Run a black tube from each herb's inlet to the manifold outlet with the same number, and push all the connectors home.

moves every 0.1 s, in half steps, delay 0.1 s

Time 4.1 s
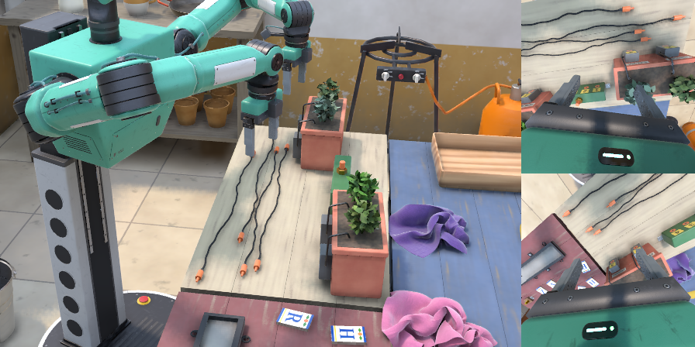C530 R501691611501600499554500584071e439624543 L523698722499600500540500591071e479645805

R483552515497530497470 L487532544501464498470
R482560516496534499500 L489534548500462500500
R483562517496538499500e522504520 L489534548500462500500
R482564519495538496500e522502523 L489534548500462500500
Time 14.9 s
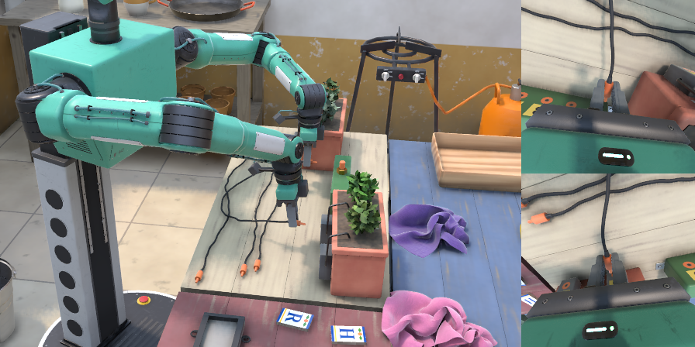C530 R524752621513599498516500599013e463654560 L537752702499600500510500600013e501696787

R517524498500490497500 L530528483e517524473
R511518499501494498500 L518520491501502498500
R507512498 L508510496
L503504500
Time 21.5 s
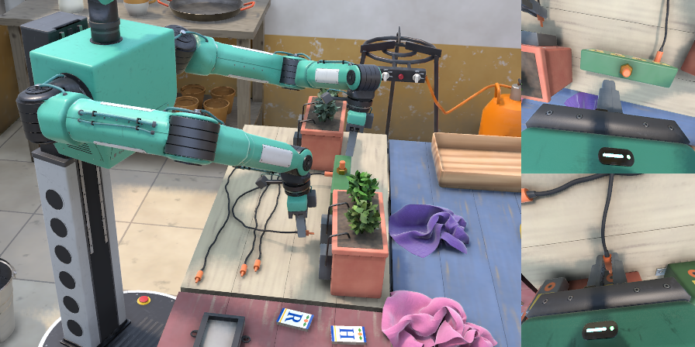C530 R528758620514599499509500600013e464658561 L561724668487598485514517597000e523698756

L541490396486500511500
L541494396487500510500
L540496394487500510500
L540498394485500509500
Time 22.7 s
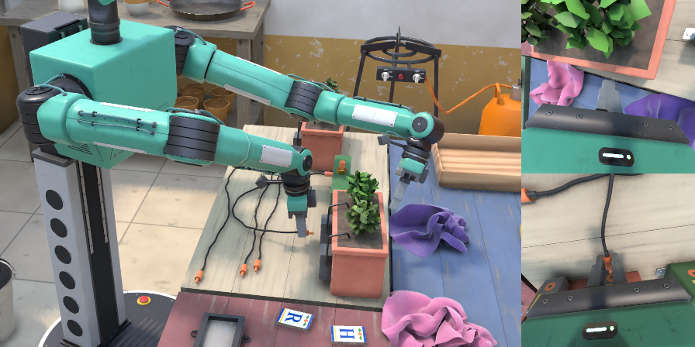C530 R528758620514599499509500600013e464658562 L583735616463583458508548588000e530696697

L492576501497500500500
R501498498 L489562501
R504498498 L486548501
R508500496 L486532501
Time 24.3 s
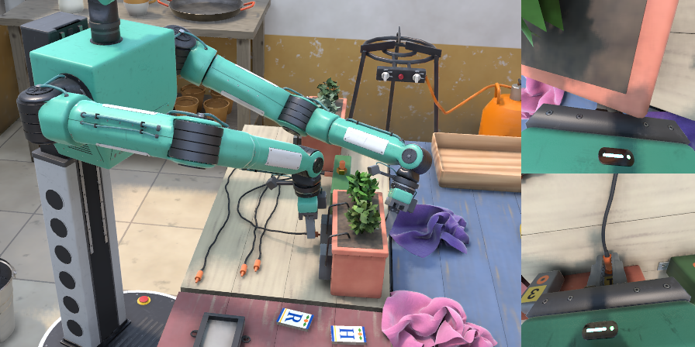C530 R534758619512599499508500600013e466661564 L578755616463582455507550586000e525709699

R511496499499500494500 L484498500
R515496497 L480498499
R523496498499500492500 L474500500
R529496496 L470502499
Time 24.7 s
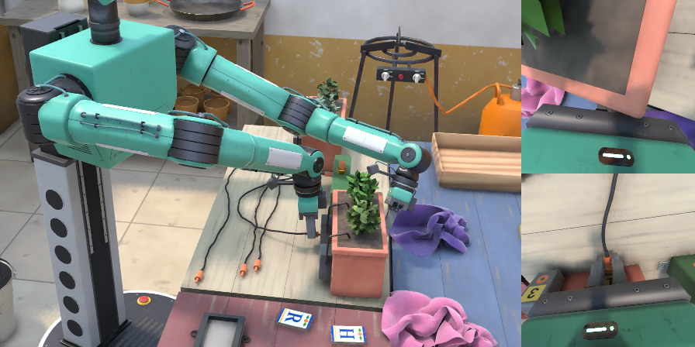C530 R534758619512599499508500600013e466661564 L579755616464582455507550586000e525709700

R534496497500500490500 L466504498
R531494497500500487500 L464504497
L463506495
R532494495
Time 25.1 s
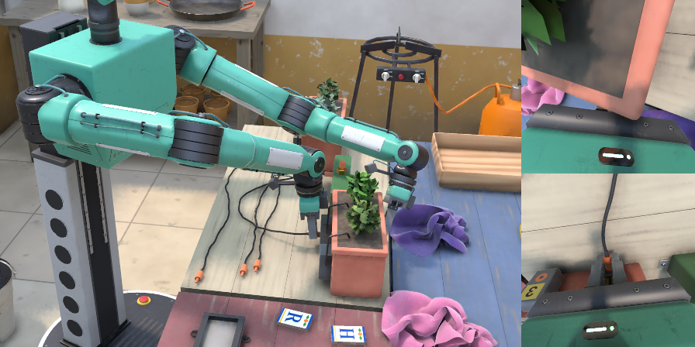C530 R535758619513599498508501600013e466662565 L578754617467583454507550586000e525710703

hold
hold
R524496496501500493500 L470506496
R515496497 L478502498
R507498498501500496500 L487498497
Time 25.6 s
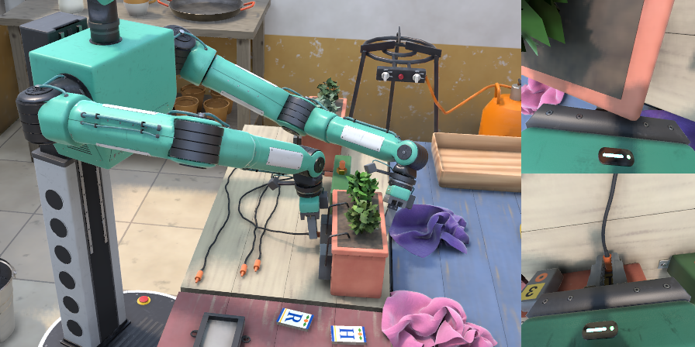C530 R535758619513599498508501600013e466662565 L578754617467583454507550586000e525710703

R501498498501500498513 L494496498
R498498499
L496496502
L496496502
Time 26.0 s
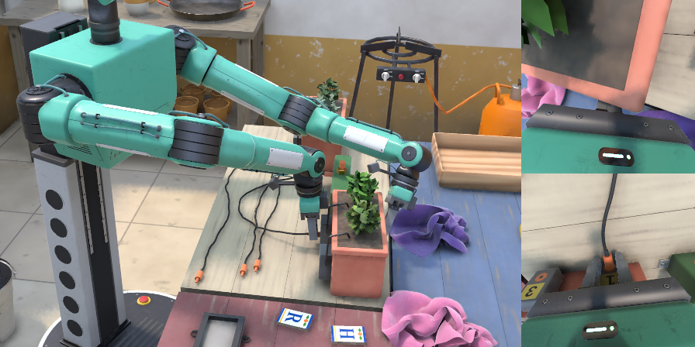C530 R535758619513599499508500600026e466662565 L578754617463582456507550586000e525709700

hold
R496494499 L498494499
R496488499 L504490498
R494476501 L507476498
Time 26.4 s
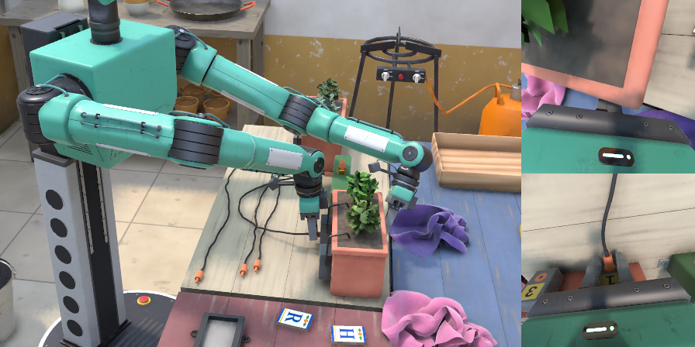C530 R535758619514599499508500600026e466661564 L579753617462581456507550586000e526707699

R492464501 L508460499
R486450501500502500500e494466495 L507438501
R482440500500504500508 L506422499501496498534
R479438504500510500500 L504408498503492500500
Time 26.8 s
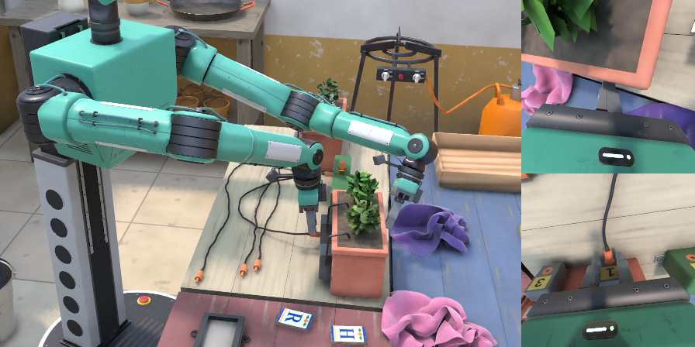C530 R534749619514599499509500600026e464653562 L581744616462581456507550586000e528702699

R479444504500516500500 L503398497504488501500
R479458504500524500500 L501392498504484501500e515456507
R477472507500530500500 L499392502507480501500e514456511
R477480509500534500500 L494400513507476501500e512468523
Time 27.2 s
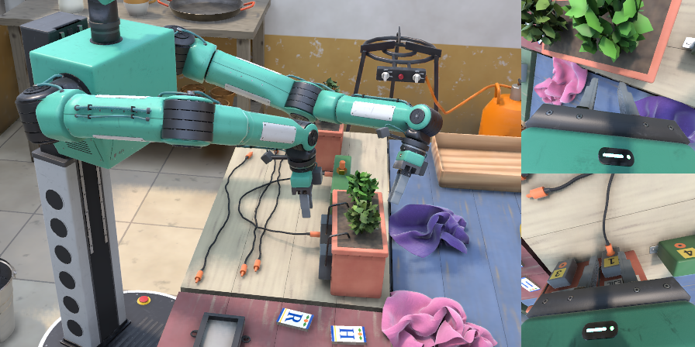C530 R530739620514599497523500597034e462646562 L582723616467583455498547588034e531694702

R477486509499536502500 L487416526507474501500
R478488508499538502500 L476440548507474501500
R477490507500538500500 L466462567507474501500
R477488507500540500500 L459482585509474502500
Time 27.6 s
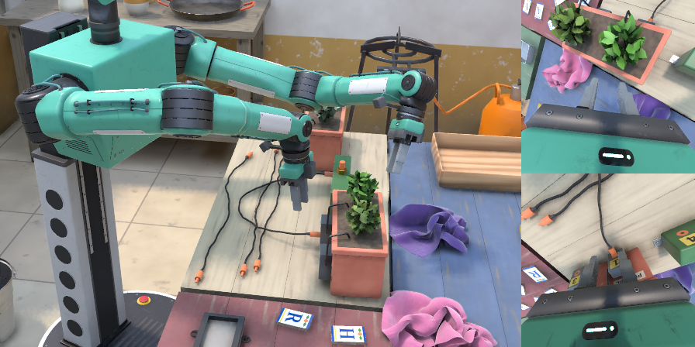C530 R525737622512599493548500587034e462642564 L579707624475586455481542589034e532695715

R477488507500538500500 L453492596509476502500
R478490508500538500500 L451498602509476502500
R478490508500538500500 L449500603507476501500e476518609
R475488508500538500500 L451500602509474502500e471508608
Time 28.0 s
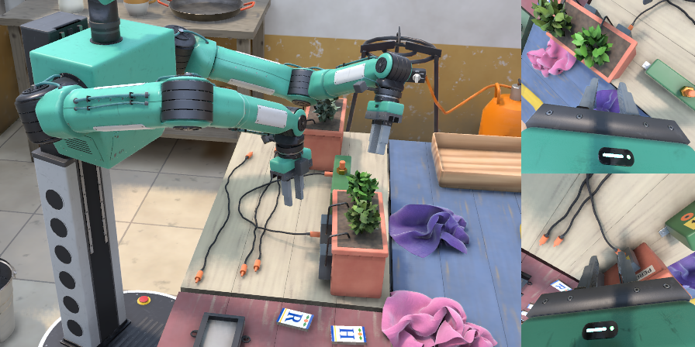C530 R522735624510599491569500573034e462640565 L571706642482588456466537587034e529700732

R475488508500538500500 L451500602509474502500
R477488507500538500500e501484514 L451498602509476502500
R477488507500538500500 L449500603509476502500
R477488509500538500500 L449500603510476500500
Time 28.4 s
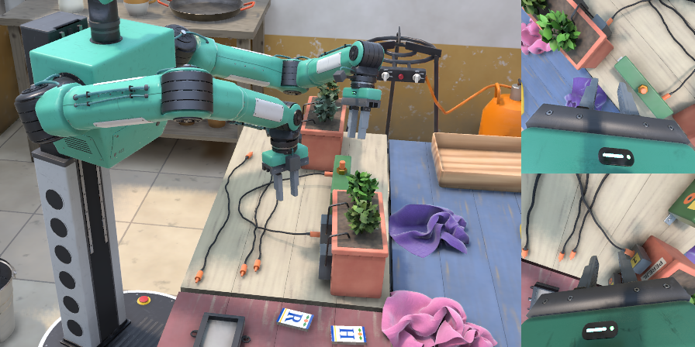C530 R517732626507599488588500547034e462634568 L560706666491591459448531580034e519700761

R477488509500538500500 L449500603510476500500
R478488508500538500500 L451498605509474502500
R478488508500536500500 L452498603509474502500
R479490506500530500500 L451498605509474502500
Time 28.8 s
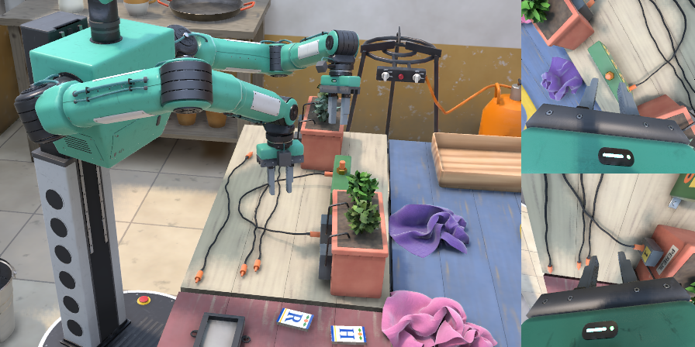C530 R512730628503599487598500521034e461632570 L550707688498593464433526570034e506691785

R483492505500524500500 L451498605507476501500
R489494501500516500500 L453496599508478499500
R492496501500510500500 L454496591510478500500e396328568
R496498499500506500500 L455498593509476502500e395340541
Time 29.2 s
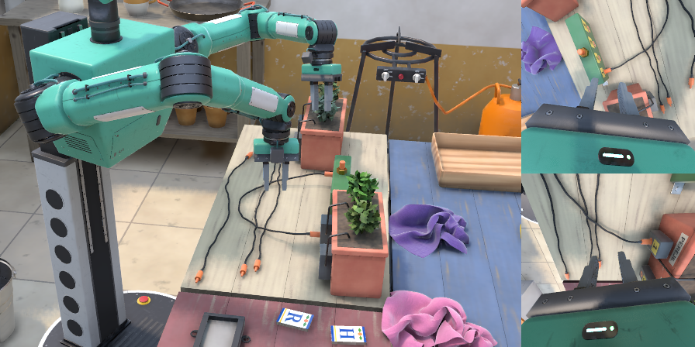C530 R510729629501599486600500506034e461631570 L541707707504595469423522560034e489668802

L455502600507476501500e386362526
L454512604508476499500
L451520605510474500500
L449526600510474500500
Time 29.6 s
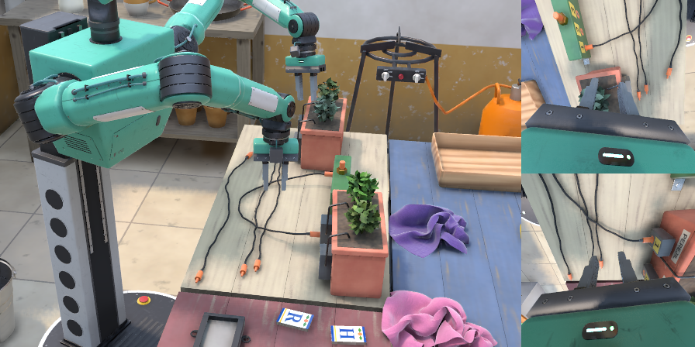C530 R510729629500599486600500503034e461631570 L532709727508597476414519547034e465637808

L452534597510474500500
L452538597510474500500
L452538597510476500500
L453536599510476500500
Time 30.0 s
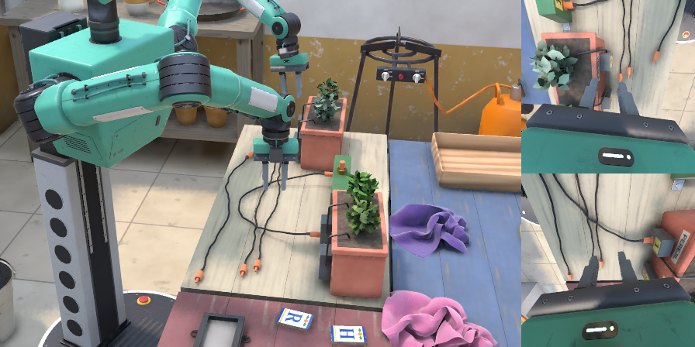C530 R510729629500599486600500503034e461631570 L521717751512598485405516528034e443621806

L452536597509474502500
L452538597510474500500e458480489
L452538597510474500500
L456532588508478499500
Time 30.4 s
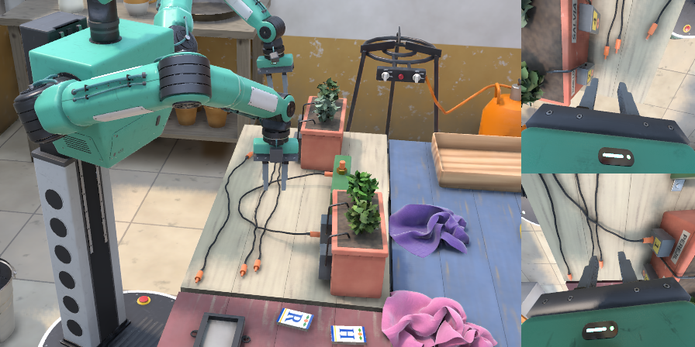C530 R510729629500599486600500503034e461631570 L511726772514599493402514510034e432616803

L461526577507480501500
L469520554507486501500
L479514535504490501500
L488506518
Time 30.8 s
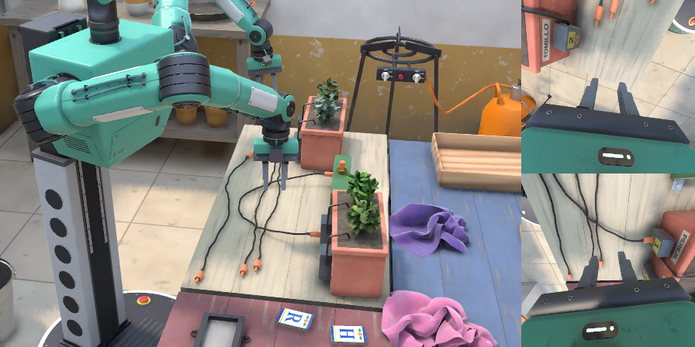C530 R510729629500599486600500503034e461631570 L504732786514599500401514498034e429614801

hold
hold
hold
B501499497
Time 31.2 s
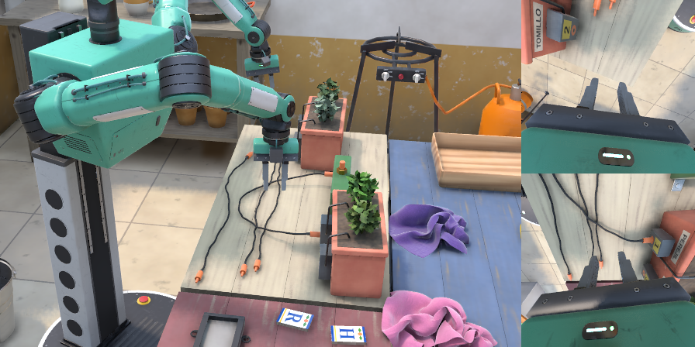C530 R510729629500599486600500503034e461631570 L503732788514599500401514497034e429614801

L498498499 B503494486
B505487469
B507481454
B509479448
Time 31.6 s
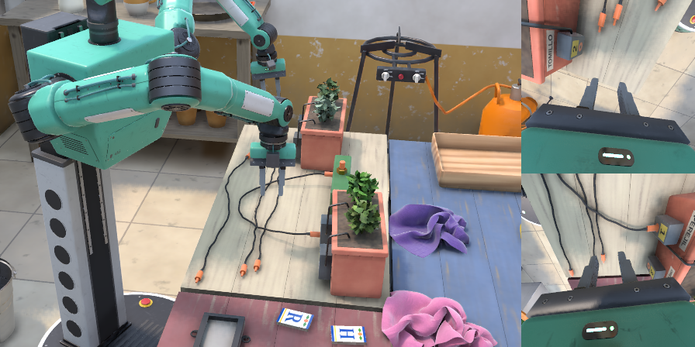C530 R507729619499599486600500497034e456631565 L510733778514599499401514503034e435614797

R495498496 B508481454
B505487469
B502495487
hold
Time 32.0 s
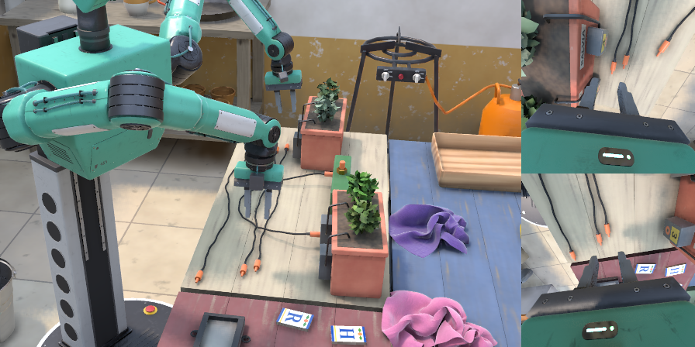C530 R498729597498599487599500486034e440631548 L520732754513599498402513514034e450614781

hold
hold
hold
hold
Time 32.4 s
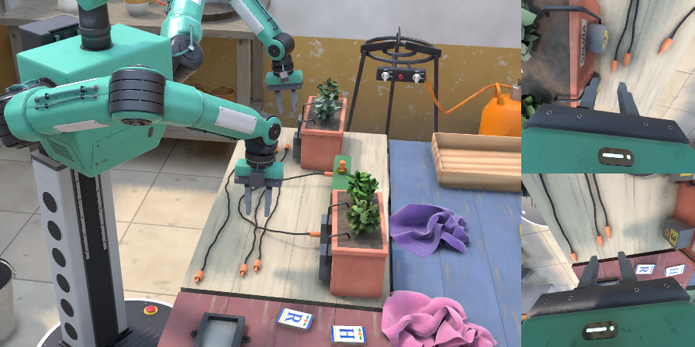C530 R499729599498599486599500486034e441631549 L521733756513599497402513514034e450614782

hold
hold
hold
hold
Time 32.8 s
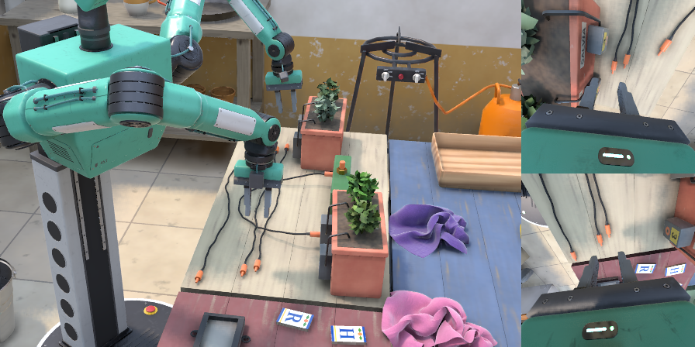C530 R499729598498599486599500486034e441631549 L521732756513599498402514514034e450614782

R497512497 L498508499
R498528499 L498522499
R499554502 L500544500
R500574500 L501562498
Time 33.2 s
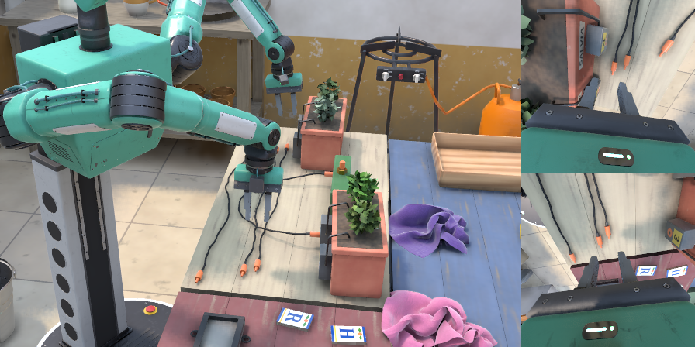C530 R499733598498599487599500486034e442633549 L521736755513599498402514514034e452615782

R500584500 L501572498
R500582500 L500574500
R497568500 L498562499
R496554499e516532513 L497546500
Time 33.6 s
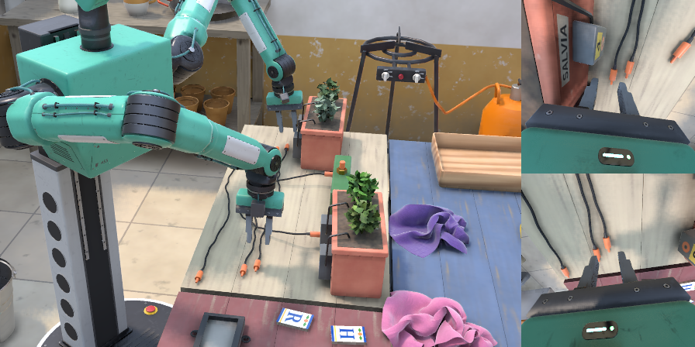C530 R499752598497599486599501486034e447645550 L522753755513599498402513514034e466623784

R497534500 L496528499
R497520500 L496516499
R497508500 L497506500
hold
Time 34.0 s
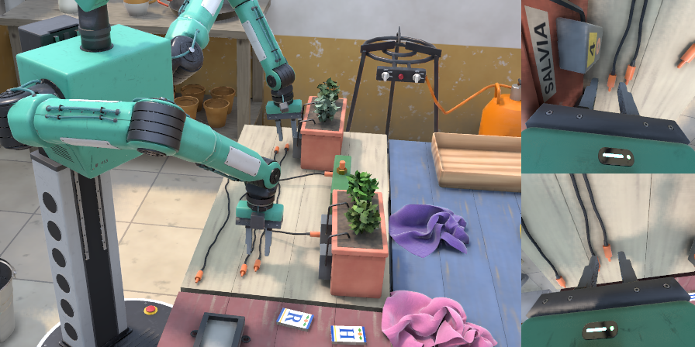C530 R499758598498599486599500486034e448648552 L522758755513599498402514514034e469626784

hold
hold
R497502500500500500490 L496508499500500500490
R497510500 L496518499
R496520502 L494526498500498500500
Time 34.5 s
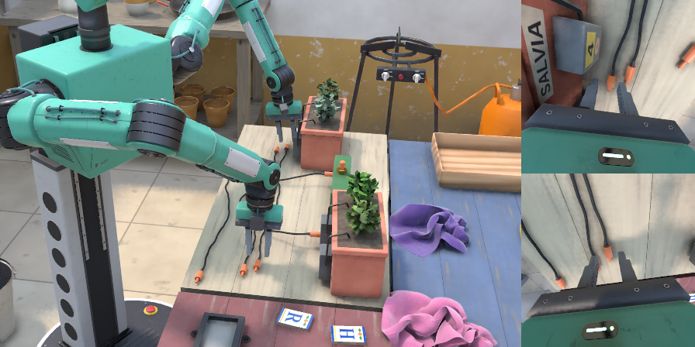C530 R499759598498599486599500486034e449649552 L521760755513599498402514514024e470628785

R496526502e504532495 L494530498500496500500
R497526500e502538491 L495528496
R497524500e500540490 L497522497
R497516500 L497514500
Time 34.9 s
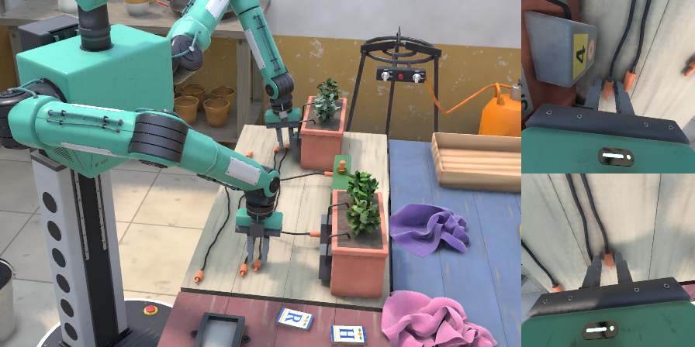C530 R499765599498599486599501486024e449656550 L521766755513599498402513512024e474632785

R497510500 L497510500
hold
hold
hold
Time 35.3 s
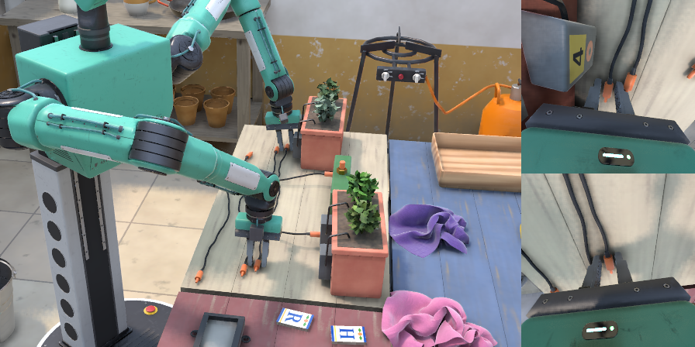C530 R499766599498599486599500486024e449658550 L521766755513599498402513512024e474633785

L496500499
L496496499
hold
hold
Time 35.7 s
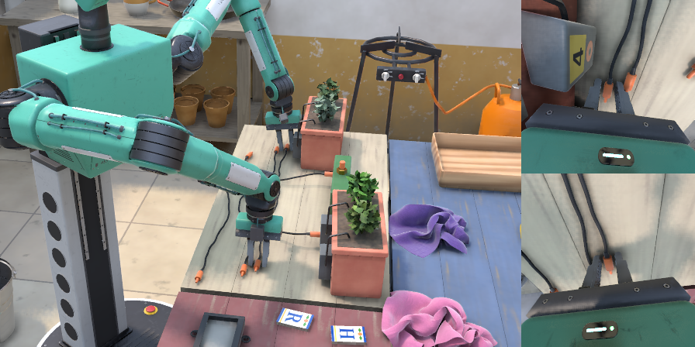C530 R499767599498599486599500486024e449658550 L521766755513599498402513512024e474632785

hold
hold
R497498500500500500476 L498496499501500498476
hold
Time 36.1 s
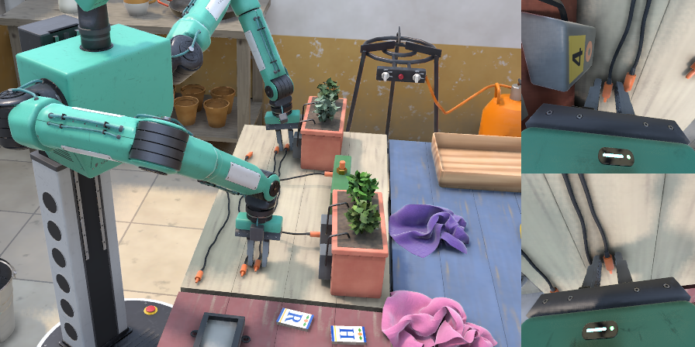C530 R499766599498599486599500486023e449657550 L521766755513599498402514512024e474632785

L497498500
hold
hold
hold
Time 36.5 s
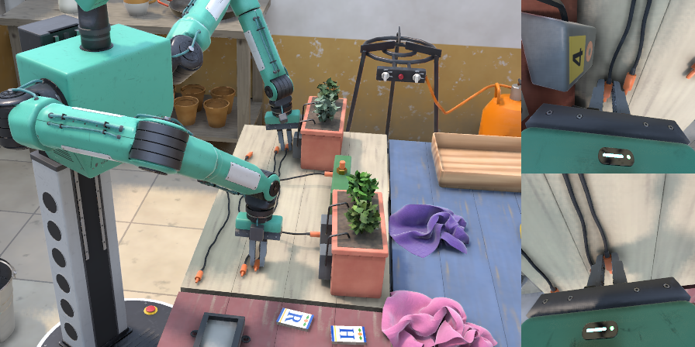C530 R499766599498599486599500486013e449657550 L521766755514599499402514512013e473632786

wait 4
R498496499 L497496500
R497490500 L498490499
R493476502 L497478497
R487460503 L495464496
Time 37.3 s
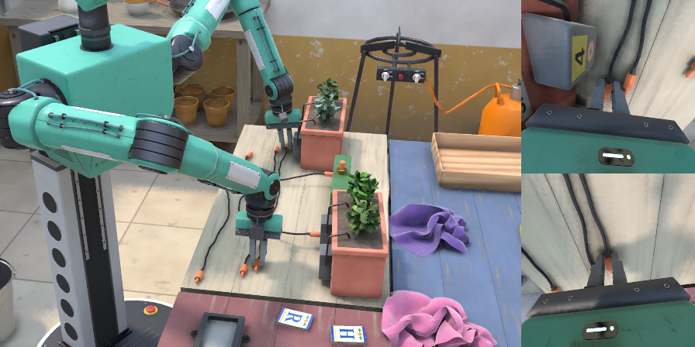C530 R499764599498599486599501486013e449656550 L521764755514599499402514512013e473631785

R481440505 L493444497e468466495
R471422507 L493426497e455454492
R464410507 L493410497e445446489
R459406506 L493402499e437442485
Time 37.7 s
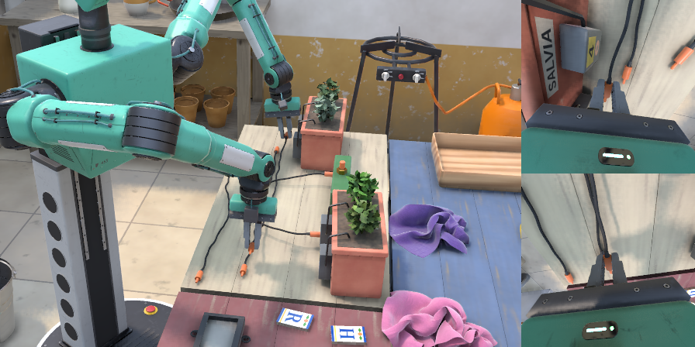C530 R493749600498599486599500486013e445645547 L520750754514599499402514512013e463621783

R458404507 L492396501e429446483
R458404507 L490396500e423454484
R458404507 L491396498e423464484
R458406507 L493398499e426472483
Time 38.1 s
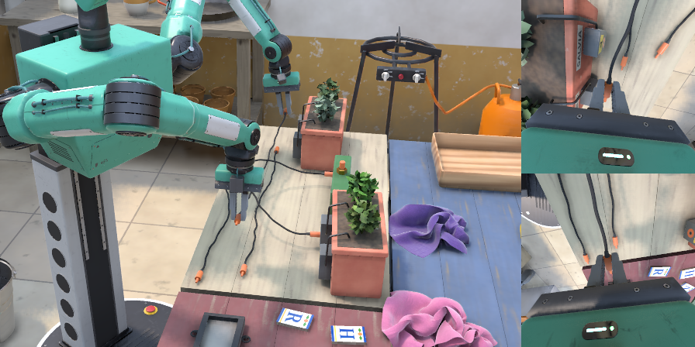C530 R485729602498599487599500486013e437630544 L518728754514599499402514513013e446610780

R461410507 L493406499e433480487
R465418505 L493422499e434514508
R471436504 L494442501e442550530
R481458505 L496462502500498500500e459558534
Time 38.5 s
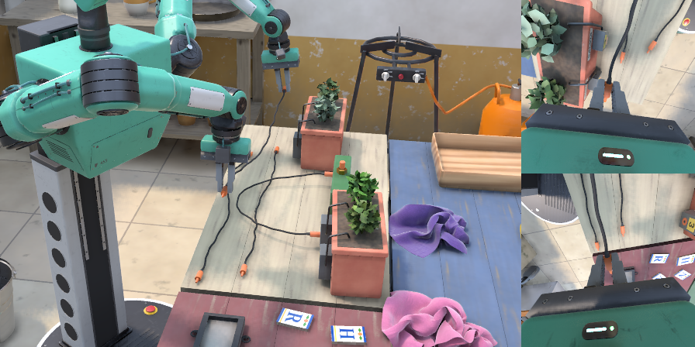C530 R478712603498599487599500486013e429620542 L517711754514599498402514513013e431613781

R489476504 L499478502e480538522
R496490499 L498490499
hold
R497498497
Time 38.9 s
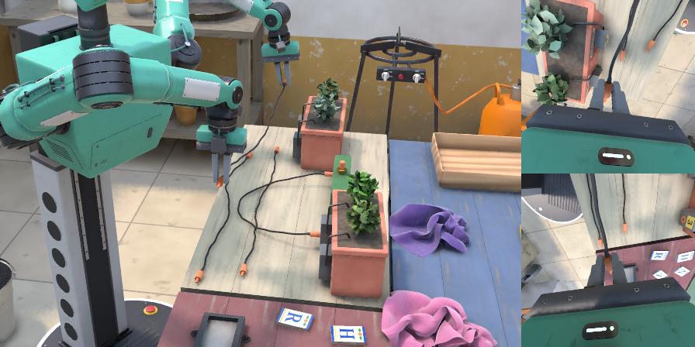C530 R477709603498599487599500486013e428619541 L517708754514599499402514512013e429618783

hold
R496498502
hold
R496500502 L496500502
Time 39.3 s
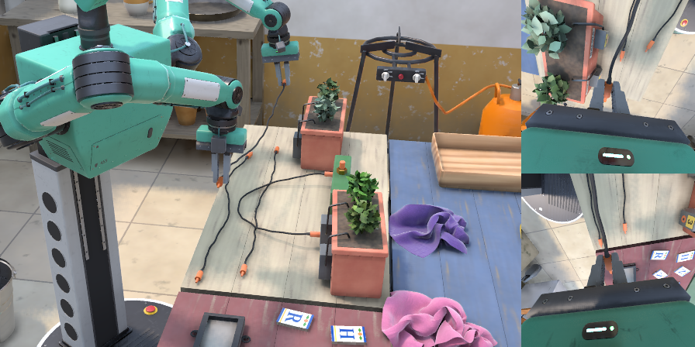C530 R477709604498599487599500486013e428619542 L517708754514599499402514512013e428617783

hold
hold
hold
hold
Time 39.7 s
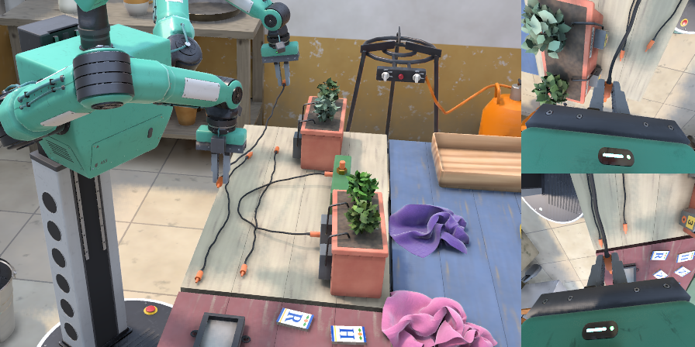C530 R477709604498599487599500486013e428619542 L517709754514599499402514512013e428618783

hold
R501500498498496499500 L499500494500504500500
R505504497498492499500 L500504487500508500500
R511512493500484500500 L503510474502514501500
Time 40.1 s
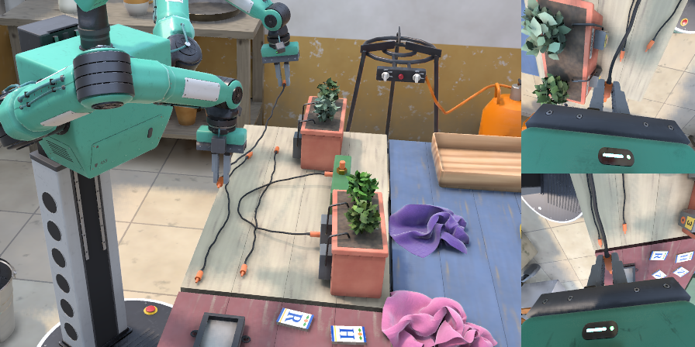C530 R477709604498599486599500488013e428619542 L517709753513599498402514514013e429618783

R518518491500478500500 L505516463503520503500
R524524489501472498500 L506522448503528503500
R529528487501466498500 L508528439503534503500
R531528487500464500500 L511530436505538504500
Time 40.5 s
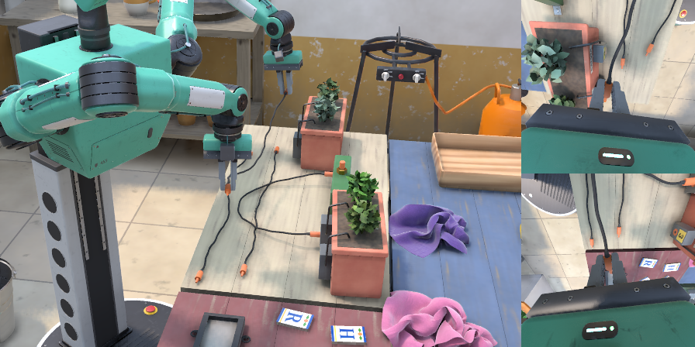C530 R482714602501599486600500505013e430623541 L519713745511599498405511531013e436618784

R531530487500462500500e515526497 L509530435505538504500e578522509
R533530488501462498500e514526499 L509530435505538504500e581528509
R531530487501462498500 L509530435505538504500
R531530487500462500500 L509530435505538504500
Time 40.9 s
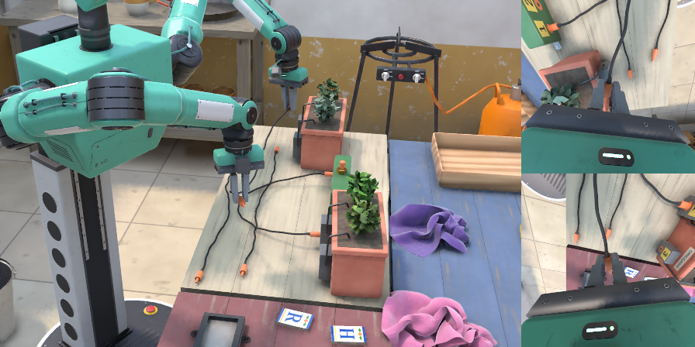C530 R489720599505599487595500533013e433629540 L522720731508600500418507556013e452623786

R533532485500462500500 L509530435505538504500
R533532485501462498500 L509530435505538504500
R531530487501462498500 L509530435505538504500
R531530487500462500500 L509530435505538504500
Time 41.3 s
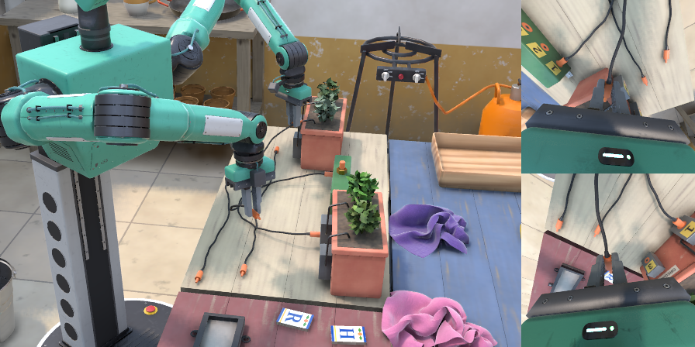C530 R498729595508599489579500561013e436638538 L524728716505600502439501579013e475633785

R533530488500462500500 L510530434505536504500
R533530488501462498500 L510530434505536504500
R530530488501462498500 L509530435503538503500
R531530487501462498500e510526503 L509530435503538503500
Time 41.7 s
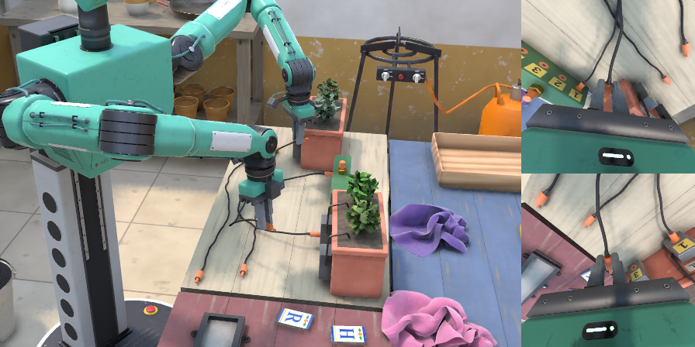C530 R505735593511599492562500578013e437644537 L527734703503600504460497592013e489643782

R531530487498462499500e512530504 L508530437505538504500
R533530488498462499500e512534504 L511530436506538502500
R532532490500462500500e510536503 L512532435506538502500
R533532488501462498500 L512534435505536504500
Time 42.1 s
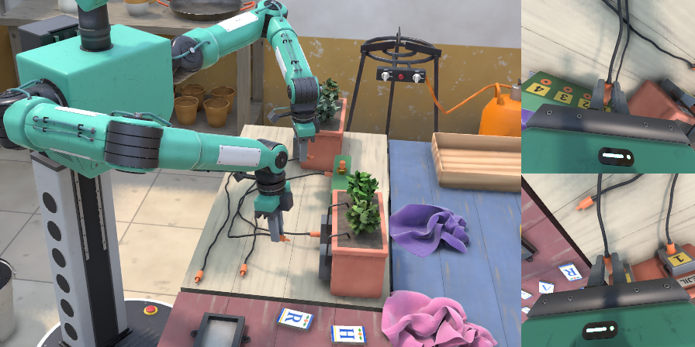C530 R512742590513599494538500593013e439650538 L530740690502600507487494599013e504662775

R533534488501464498500 L514536439505532504500
R533540488500470500500 L517540447503526503500
R533542491500476500500 L521544455503520500500
R529540496501484498500 L522542469503512500500
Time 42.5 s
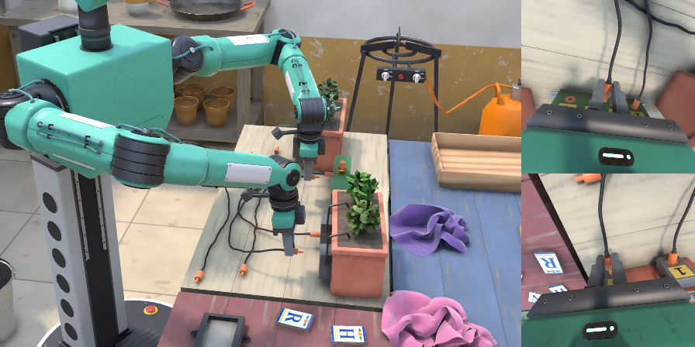C530 R520750588513599498514500599013e442658539 L534749678501600509510490599013e514682764

R525534497500492497500 L519536480500506500500
R515524497 L513526490
R507514501 L505514497
R501504498500500500500 L502504501501500498500
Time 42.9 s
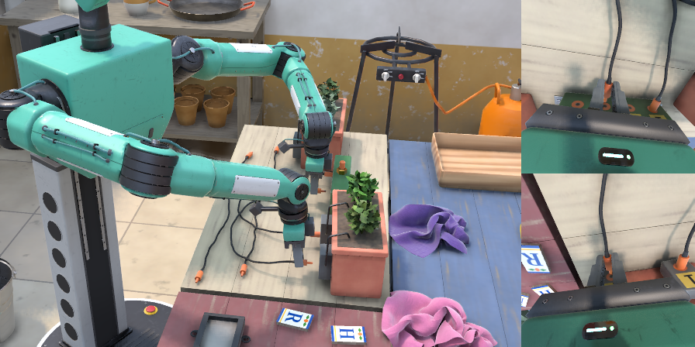C530 R525757587514599499509500600013e445666542 L538757674501600510514490599013e517690759

R498500499 L500500500
hold
hold
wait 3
R498496499 L498496499
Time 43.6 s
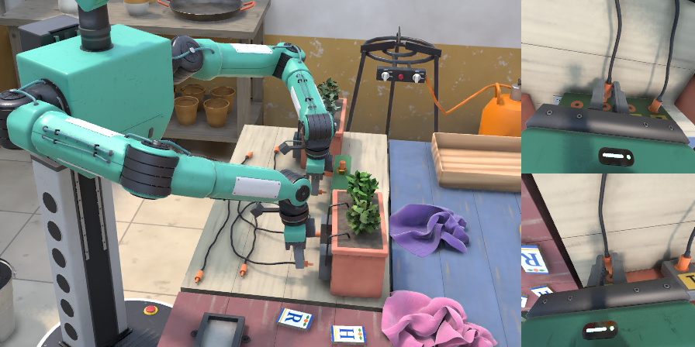C530 R525758587514599499508500600013e445666543 L539757674502599510514490598013e517690758

hold
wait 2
L498498499
L503498500
L507498501
